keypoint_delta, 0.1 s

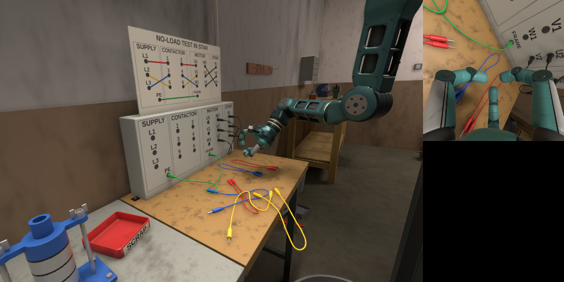R 131 272 808, -62 65 44, 24 -38 89, 25, tips 0 -20 136, 18 11 136, -18 10 136. Base. Camera 381, -1 27 96, 100 4 0

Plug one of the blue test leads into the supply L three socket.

R500500500498502497500499505t500499500i500500500m499500500 B454500500
